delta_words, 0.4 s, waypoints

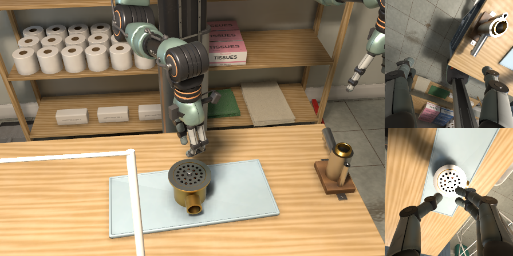R -14 667 693, 0 100 0, 54 0 -84, 24, tips 0 -21 145, 12 20 147, -12 20 147. L 481 620 902, 0 100 0, -86 0 -51, 126, tips 0 75 145, 12 -74 147, -12 -74 147. Camera 861, 0 66 75, 100 1 0

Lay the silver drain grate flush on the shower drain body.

done
